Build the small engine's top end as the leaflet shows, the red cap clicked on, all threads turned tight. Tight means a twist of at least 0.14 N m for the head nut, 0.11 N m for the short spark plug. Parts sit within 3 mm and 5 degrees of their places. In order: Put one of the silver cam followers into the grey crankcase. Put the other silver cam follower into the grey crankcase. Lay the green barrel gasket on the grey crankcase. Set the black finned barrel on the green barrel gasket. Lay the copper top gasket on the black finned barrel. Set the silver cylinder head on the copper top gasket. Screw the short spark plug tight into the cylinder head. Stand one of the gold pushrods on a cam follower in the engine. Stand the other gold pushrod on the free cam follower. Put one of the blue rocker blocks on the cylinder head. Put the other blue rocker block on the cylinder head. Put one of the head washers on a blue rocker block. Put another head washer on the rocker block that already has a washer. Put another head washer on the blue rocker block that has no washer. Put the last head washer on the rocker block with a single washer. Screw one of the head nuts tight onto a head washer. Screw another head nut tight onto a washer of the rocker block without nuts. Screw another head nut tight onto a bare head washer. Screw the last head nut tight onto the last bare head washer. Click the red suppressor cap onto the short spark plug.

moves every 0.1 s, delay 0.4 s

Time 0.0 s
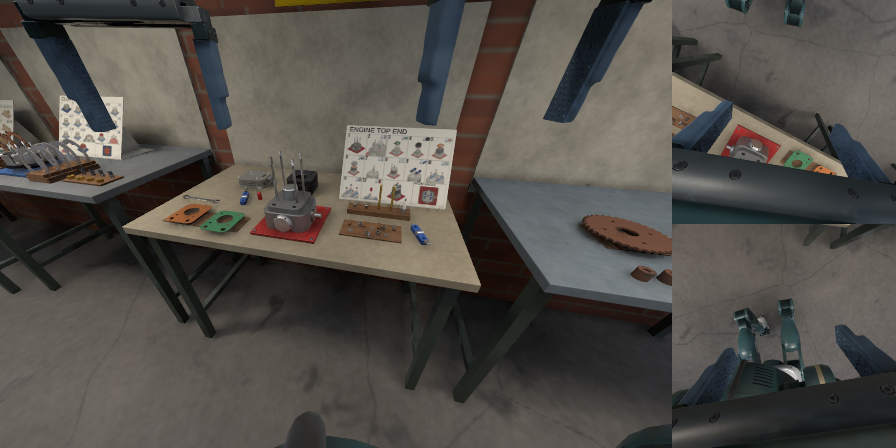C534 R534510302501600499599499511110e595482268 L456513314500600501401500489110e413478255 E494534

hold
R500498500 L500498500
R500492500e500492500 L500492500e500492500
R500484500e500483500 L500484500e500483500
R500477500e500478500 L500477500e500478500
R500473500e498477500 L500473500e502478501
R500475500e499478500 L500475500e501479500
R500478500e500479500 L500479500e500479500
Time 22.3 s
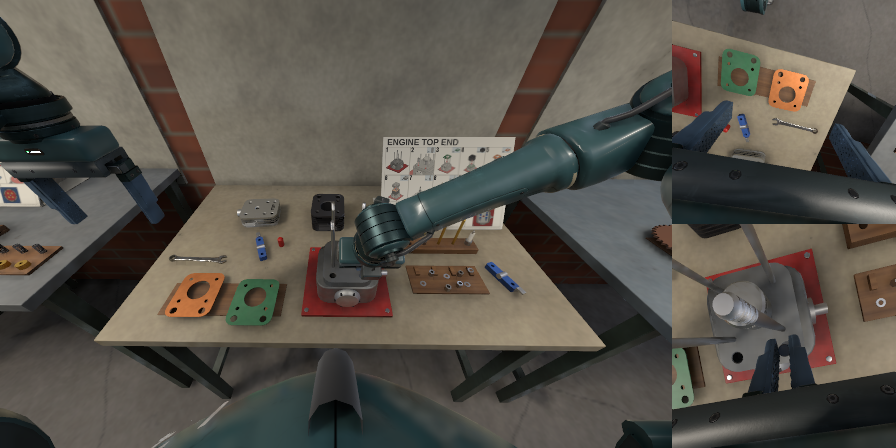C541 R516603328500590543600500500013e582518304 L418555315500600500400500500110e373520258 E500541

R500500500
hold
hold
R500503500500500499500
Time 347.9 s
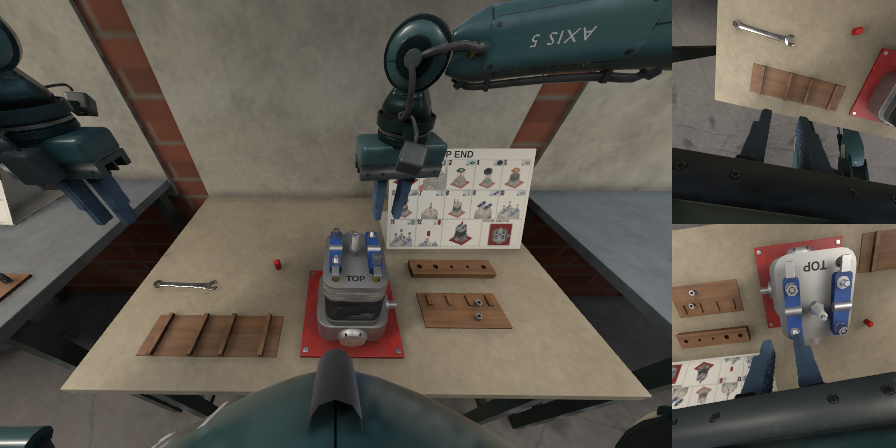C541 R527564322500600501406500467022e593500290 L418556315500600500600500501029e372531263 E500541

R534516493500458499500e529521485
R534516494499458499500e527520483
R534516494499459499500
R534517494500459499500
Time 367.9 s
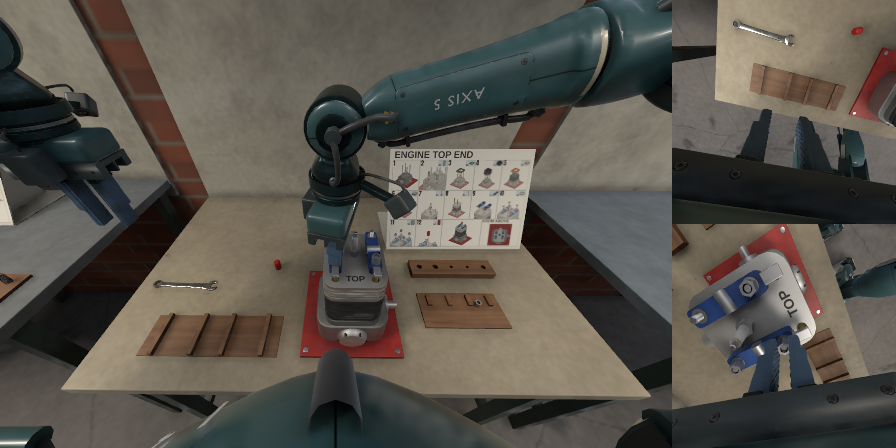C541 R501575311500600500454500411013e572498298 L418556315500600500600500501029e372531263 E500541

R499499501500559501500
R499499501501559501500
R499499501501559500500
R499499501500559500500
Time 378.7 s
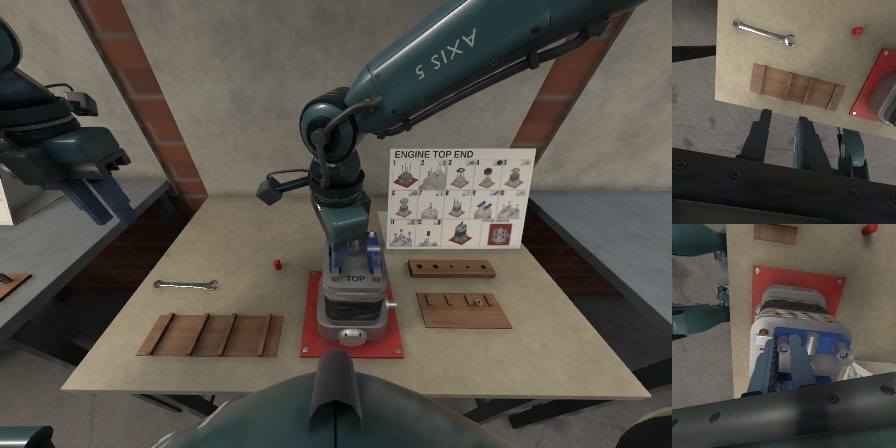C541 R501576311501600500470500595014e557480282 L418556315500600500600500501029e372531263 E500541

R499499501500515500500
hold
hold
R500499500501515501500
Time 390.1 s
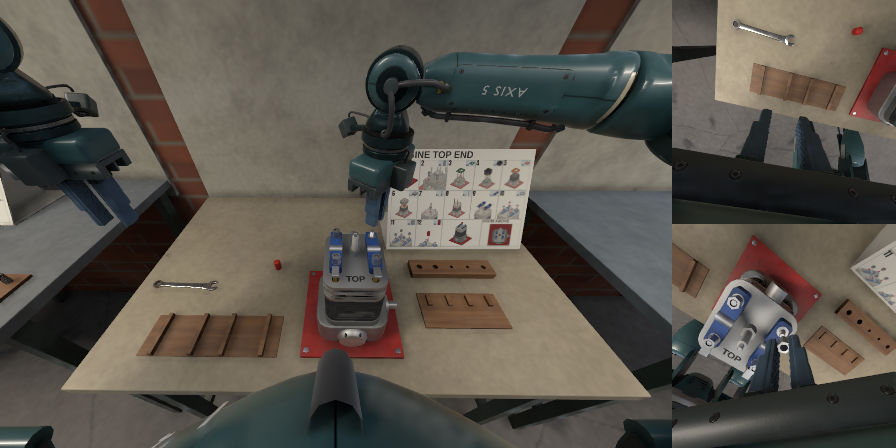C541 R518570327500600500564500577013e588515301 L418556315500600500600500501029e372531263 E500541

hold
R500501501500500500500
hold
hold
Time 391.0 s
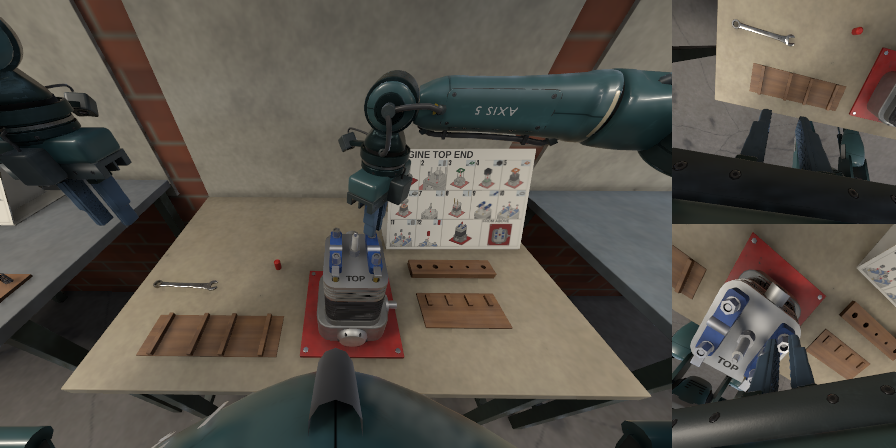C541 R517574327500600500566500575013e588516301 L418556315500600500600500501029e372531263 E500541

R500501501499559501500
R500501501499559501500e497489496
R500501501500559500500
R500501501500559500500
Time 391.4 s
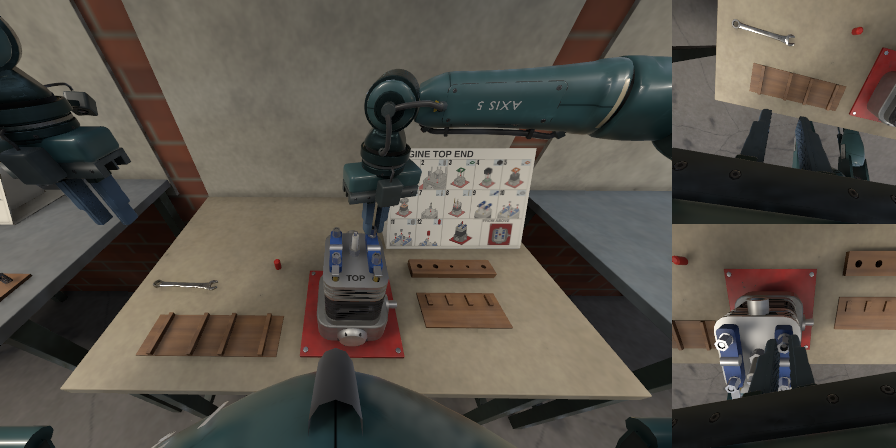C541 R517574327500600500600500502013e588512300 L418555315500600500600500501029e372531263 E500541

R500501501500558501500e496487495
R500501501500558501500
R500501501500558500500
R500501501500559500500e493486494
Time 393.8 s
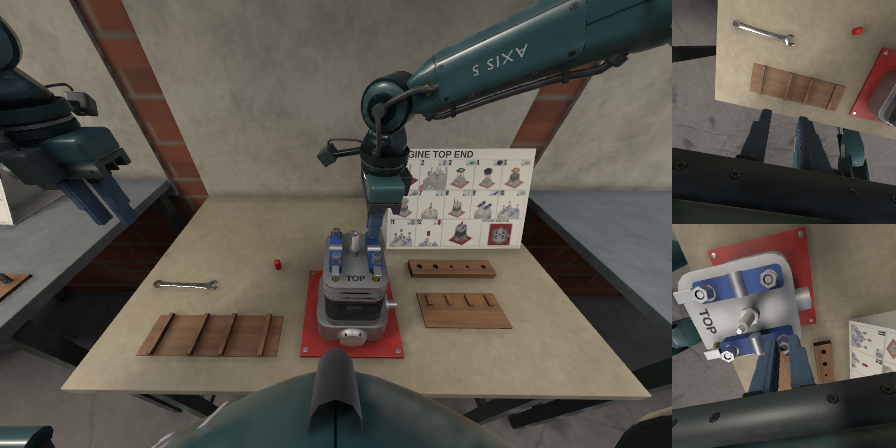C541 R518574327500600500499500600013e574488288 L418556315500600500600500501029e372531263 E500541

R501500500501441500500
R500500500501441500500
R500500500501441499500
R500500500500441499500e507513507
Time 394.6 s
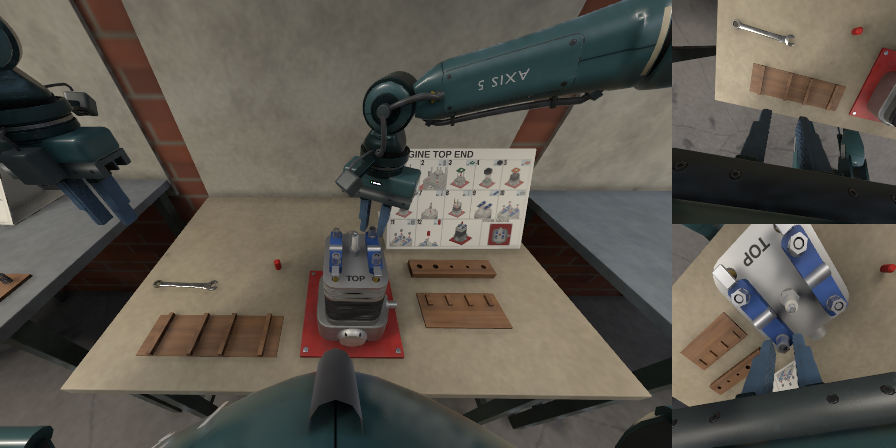C541 R518574327500600500401500513022e583500295 L418556315500600500600500501029e372531263 E500541

R500500500501441500500
R500500499500440499500
R500500500500440499500
R500500500500441500500e503510503
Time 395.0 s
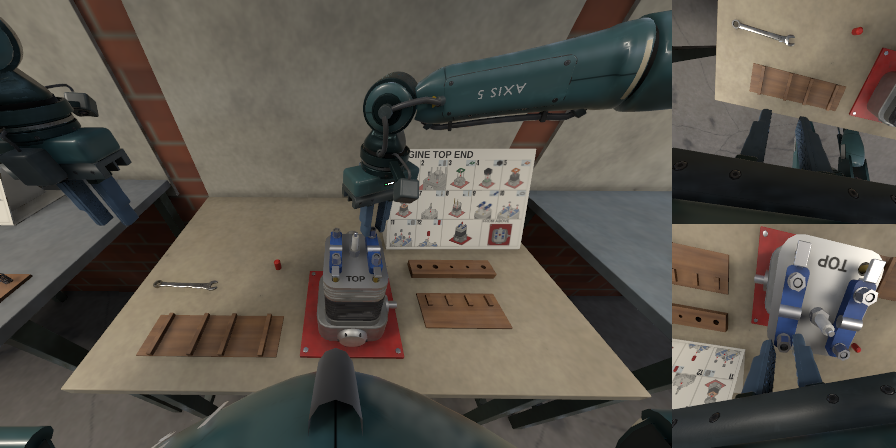C541 R517574327500600500426500432022e586506298 L418556315500600500600500501029e372531263 E500541

R501500500500441500500
R501500500501441499500
R500501500501441500500
R500501500500441500500e501508503
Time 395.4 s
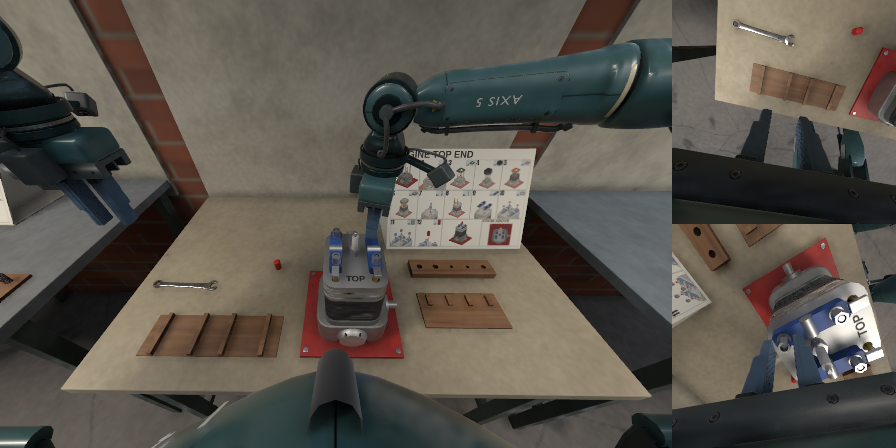C541 R517574327500600500494500400022e587511299 L418556315500600500600500501029e372531263 E500541

R500500500500441499500
R499500500500441499500
R500500500500441499500
R500500500500441500500
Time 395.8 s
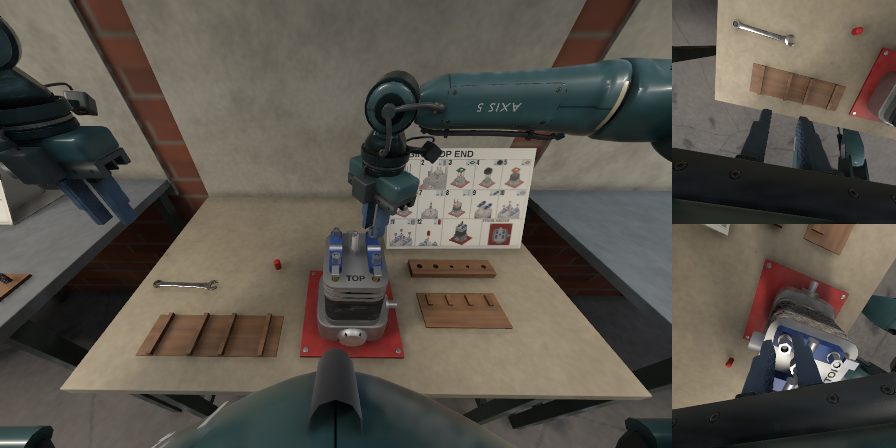C541 R518574327499600500579501439022e589515301 L418555315500600500600500501029e372531263 E500541

R500500500500448500479e501505501
R500501500500489500500
R500500500500533500500
R501500500500555500500
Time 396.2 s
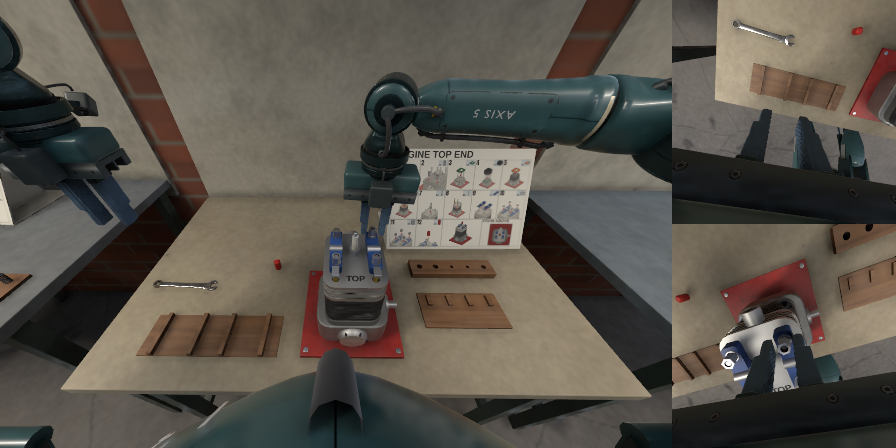C541 R518574327500600500599500511022e589520302 L418556315500600500600500501029e372531263 E500541

R500500500500559500500e499489497
R500500500500559500500
R500500500500559501500
R500500500500560501500e499489496
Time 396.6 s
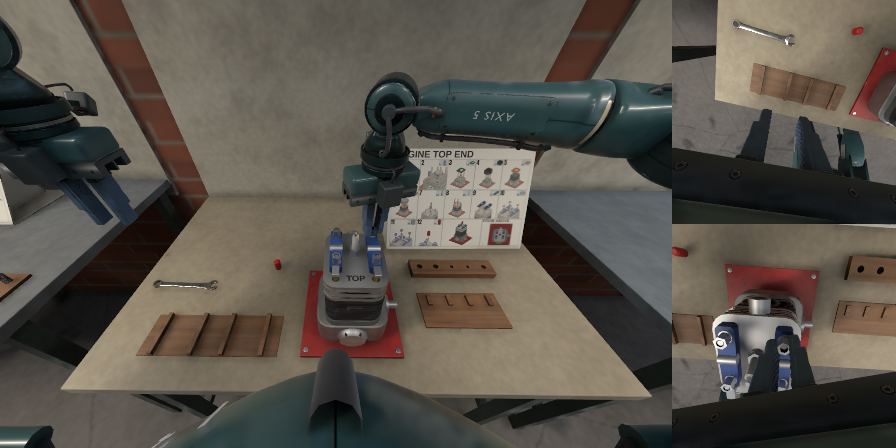C541 R518574327500600500600500498013e589519302 L418556315500600500600500501029e372531263 E500541

R500500500500560501500
R500500500500559501500
R500499501500559501500e497488496
R499499501500559501500
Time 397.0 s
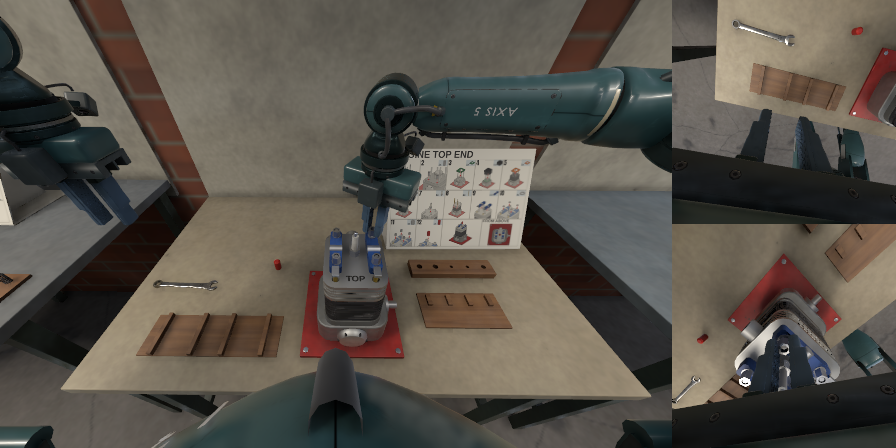C541 R518574327500600500571500429013e588514301 L418556315500600500600500501029e372531263 E500541

R499499501500559501500
R499499501500559501500e496487495
R499499501500559501500
R499499501500559501500
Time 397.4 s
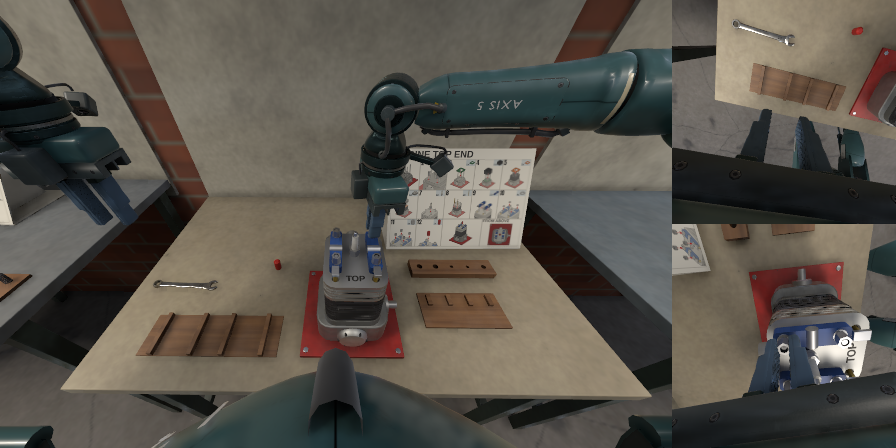C541 R518574327500600500491500400013e587509299 L418556315500600500600500501029e372531263 E500541

R499499501500559501500e494486494
R500499501500560501500
R500499502500560501500
R500499502500559500500e491484493
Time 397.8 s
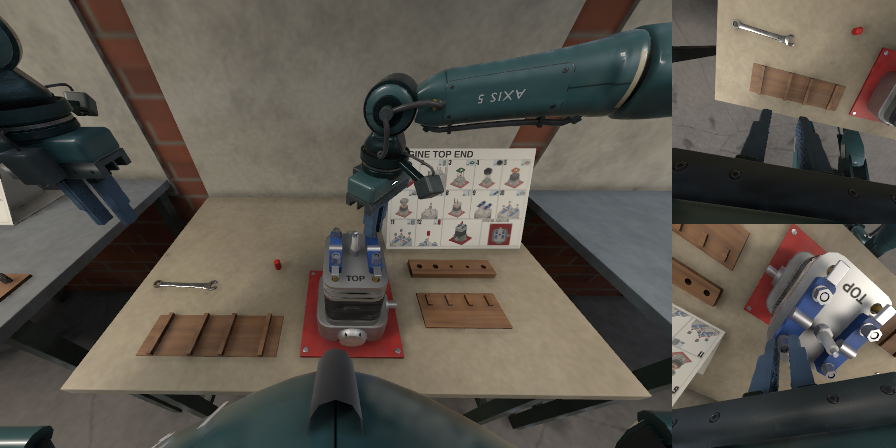C541 R518574327500600500418500443013e585504297 L418556315500600500600500501029e372531263 E500541

R500499502500559500500
R500499501500559501500
R500499501500559501500
R500499501500559500500e486481490
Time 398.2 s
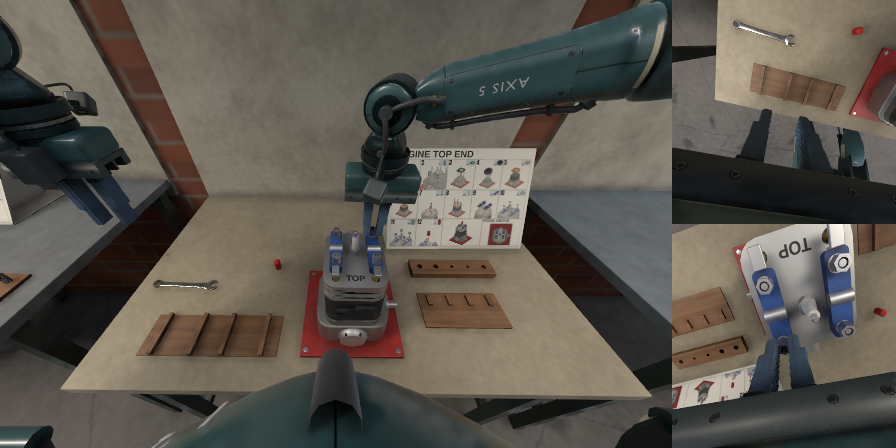C541 R518574326500600500403500526013e582498294 L418555315500600500600500501029e372531263 E500541

R500499501500555500500
R500499501500535500500
R500499501500514500500
hold
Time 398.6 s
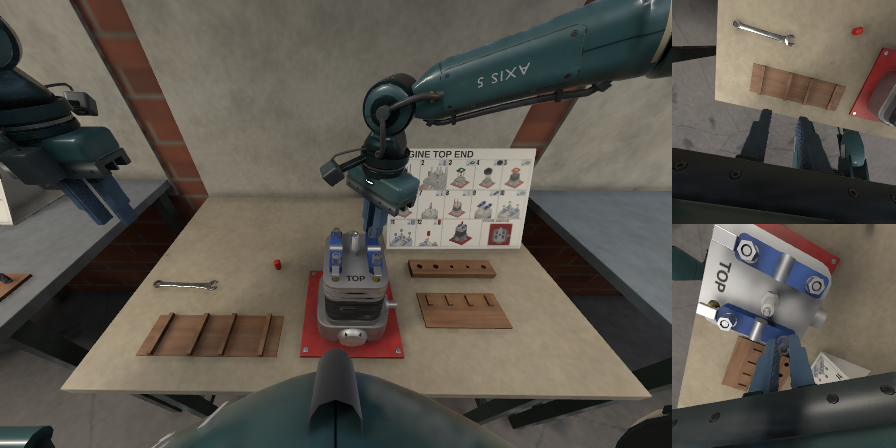C541 R518575326500600500458500591013e578491291 L418556315500600500600500501029e372531263 E500541

hold
R500499501500475500510
R500499501501451500509
R501500500500441500500
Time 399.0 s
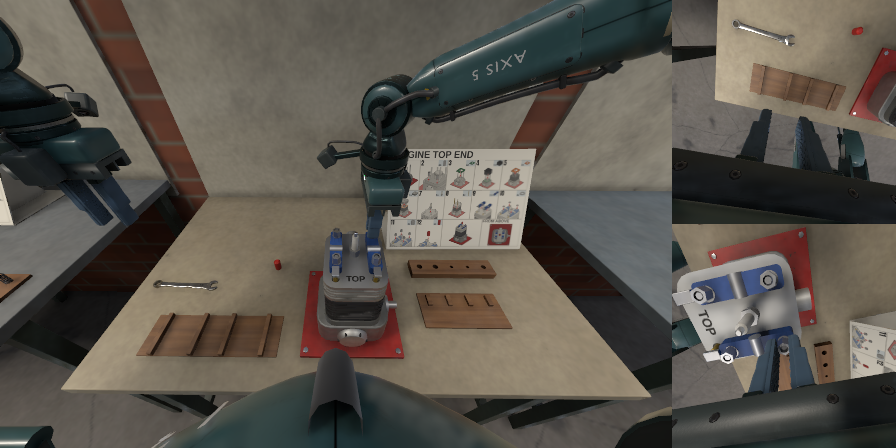C541 R518575327500600500500500600013e575489289 L418556315500600500600500501029e372531263 E500541

R500501499500441499500
R500500500501441499500
R500500500501441499500e508514506
R501500500500441500500
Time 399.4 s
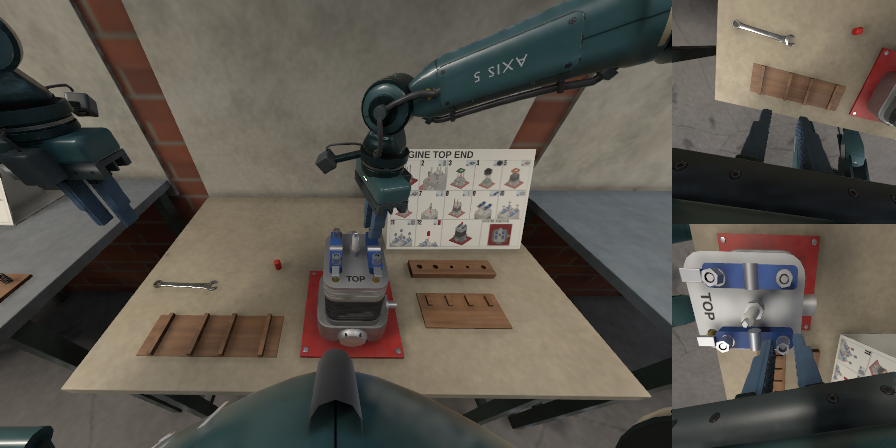C541 R518575327499600500456499590022e579494292 L418556315500600500600500501029e372531263 E500541

R500501500500441500500
R500501500500441500500e506513506
R500500500501440499500
R500500500501441499500
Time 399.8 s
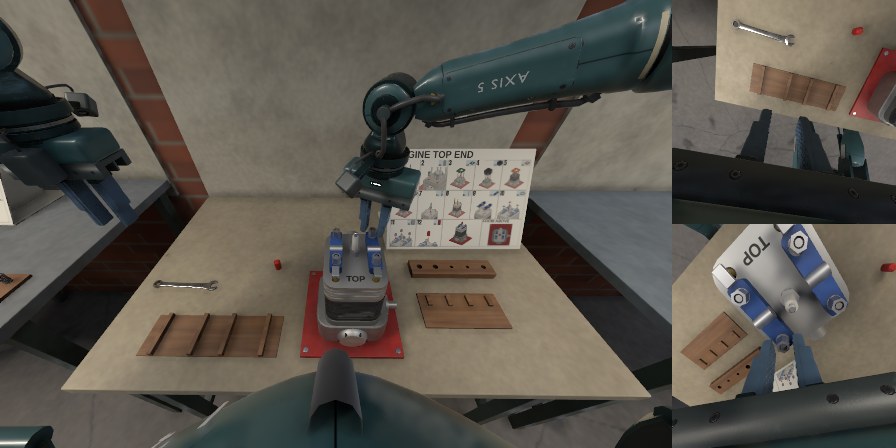C541 R518574327500600500403500524022e583500295 L418556315500600500600500501029e372531263 E500541

R500500500500441499500
R500500500500441500500
R500500500500441500500e505510503
R500501500500441499500
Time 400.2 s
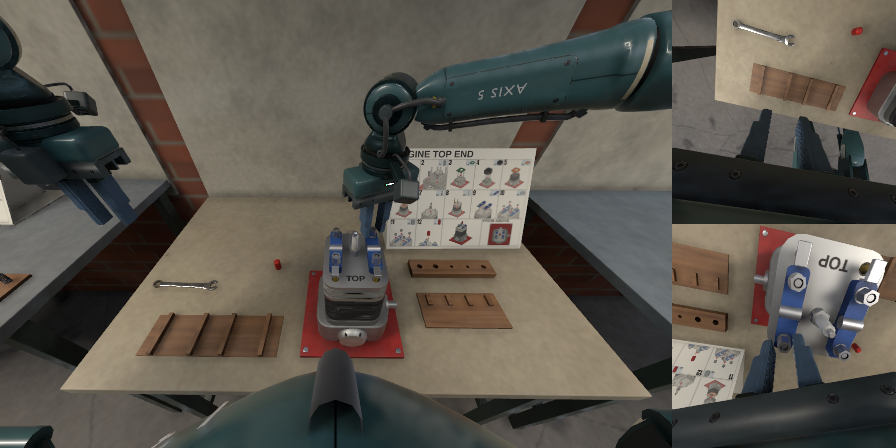C541 R518574327500600500420500440022e586506298 L418556315500600500600500501029e372531263 E500541

R500500500501441499500
R500500500500441500500
R500500500500441500500e502509503
R500500500500440499500
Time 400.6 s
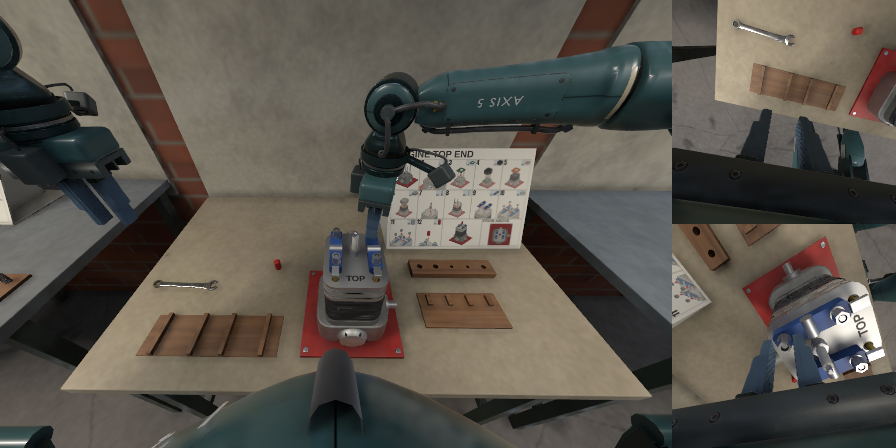C541 R518574327500600500504500400022e587511300 L418556315500600500600500501029e372531263 E500541

R500500500500440499500
R500501500500441500500
R500501500500441500500e501508502
R500500499500441500500
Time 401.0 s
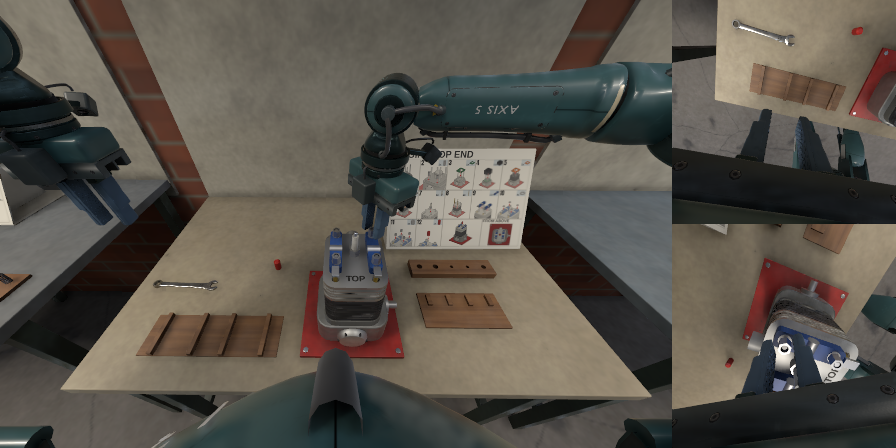C541 R518575327500600500580500439022e588516301 L418556315500600500600500501029e372531263 E500541

R500499500500449500479
R500500500500489500500
R500500500500533500500e499493498
R501500500500555500500
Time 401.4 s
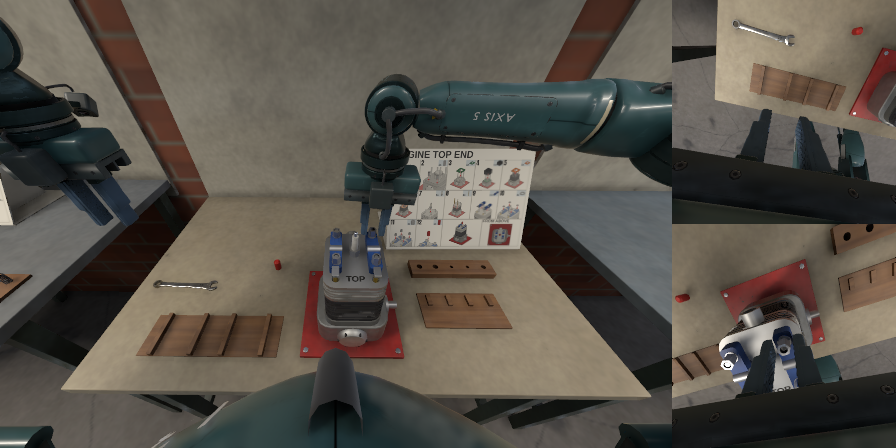C541 R518574327500600500598501522022e589520302 L418556315500600500600500501029e372531263 E500541

R501500500500559500500
R500500500500559500500e499489497
R500500500500559500500
R500500500500560501500
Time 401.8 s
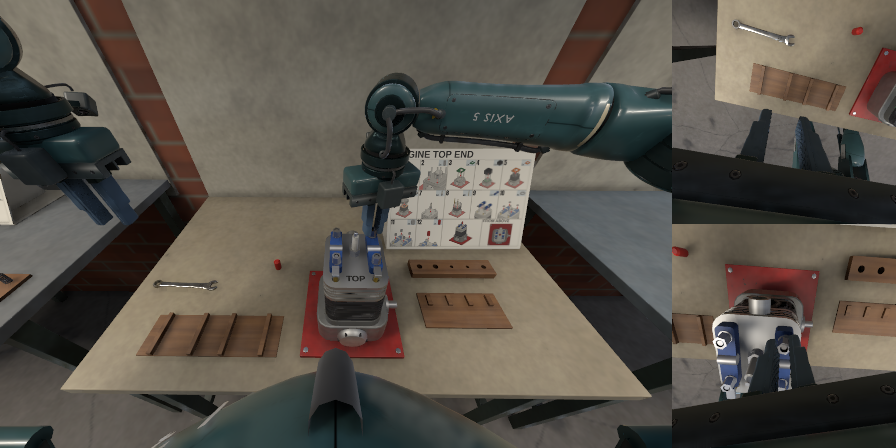C541 R518574327499600500600501498013e589519302 L418555315500600500600500501029e372531263 E500541

R500500500500560501500e498490497
R500500500499559501500
R500500501499559501500e497488496
R500500501500559501500
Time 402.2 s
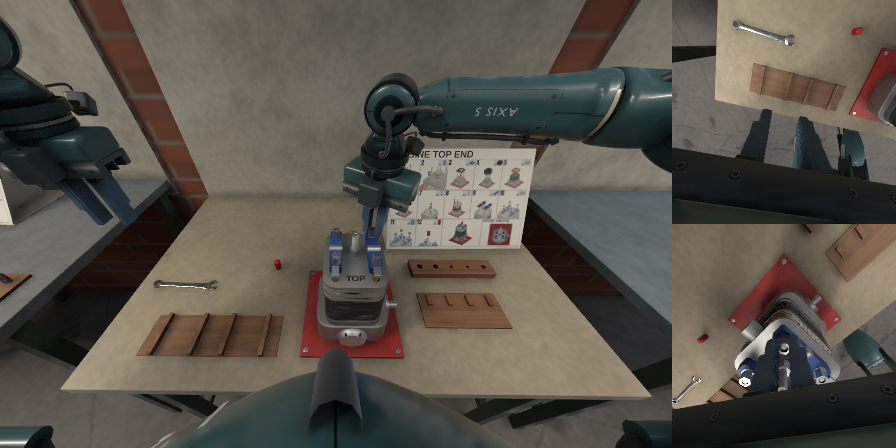C541 R518574327500600500571500429013e588515301 L418556315500600500600500501029e372531263 E500541

R500500501500559500500
R499500501500559500500
R499500501500559500500e495486495
R499500501500559500500
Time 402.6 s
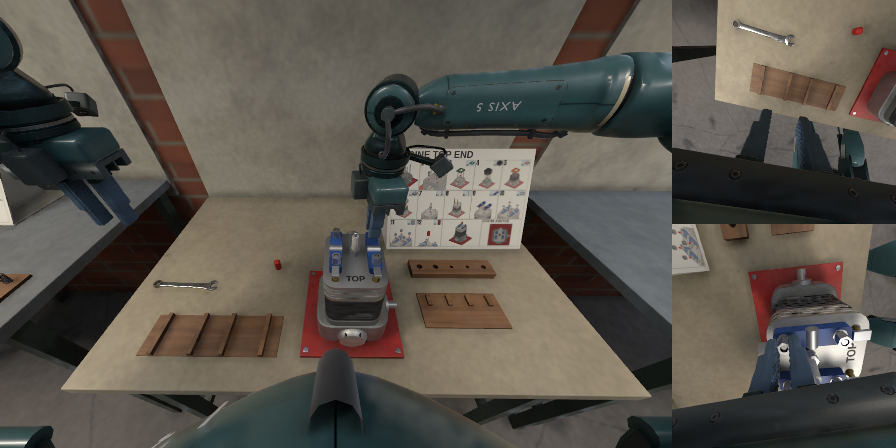C541 R518575327499600500480500402013e587510299 L418556315500600500600500501029e372531263 E500541

R500500501500560501500
R500500501500560501500e494485493
R500500502500559500500
R500500502500559500500
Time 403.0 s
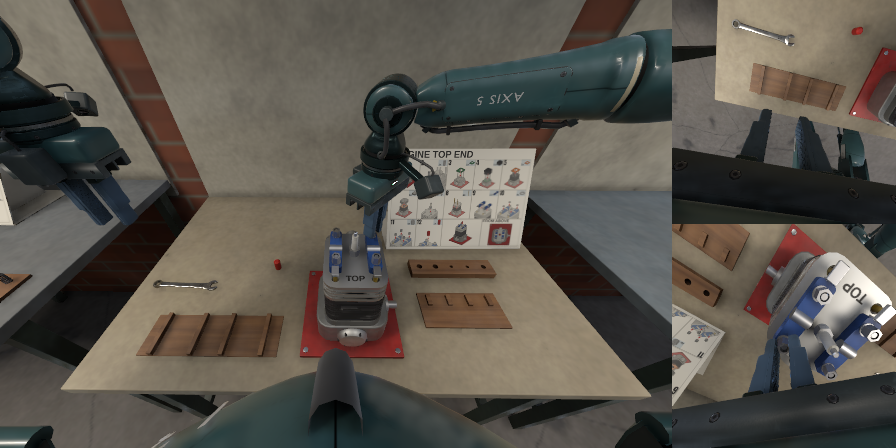C541 R518575327500600500412500452013e585505297 L418556315500600500600500501029e372531263 E500541

R500500502500559501500
R500500501500559501500e489483492
R500500501500559500500
R500500501500559500500
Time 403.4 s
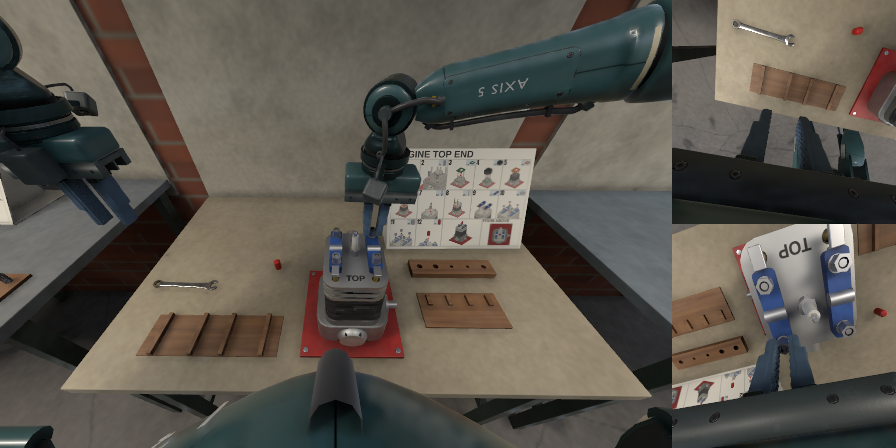C541 R518575327500600500403500526013e583499295 L418555315500600500600500501029e372531263 E500541

R500500501500555500500
R500500501500535500500
R500500501500513500500
hold
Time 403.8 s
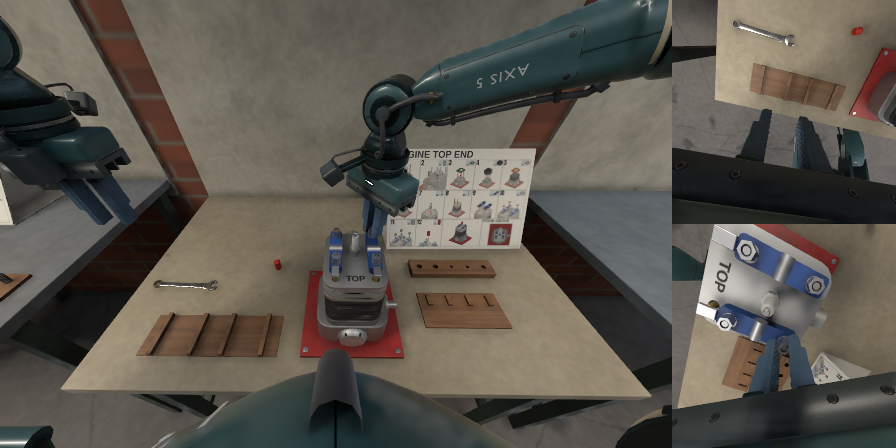C541 R518575327500600500458500591013e578492291 L418556315500600500600500501029e372531263 E500541

hold
R500500501500476500510
R500500501501451500509
R500500501501441500500
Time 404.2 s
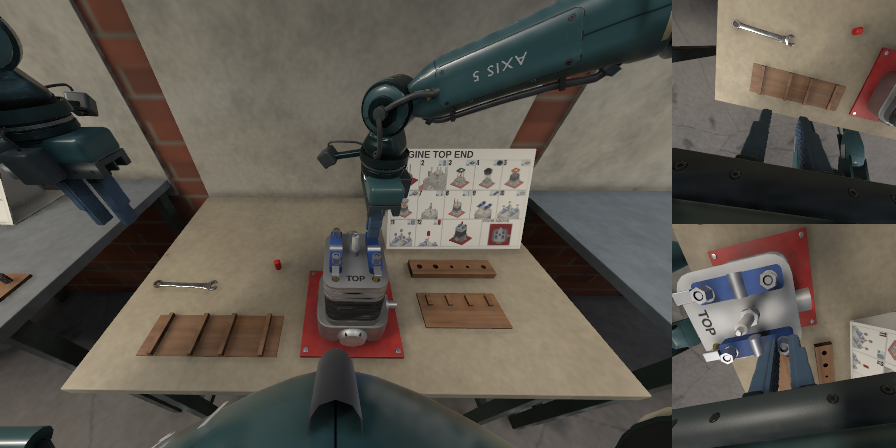C541 R518575327500600500499500600013e576490290 L418556315500600500600500501029e372531263 E500541

R500500501501440499500
R500500501501440499500e509514507
R500500501501441500500
R500501500500441500500
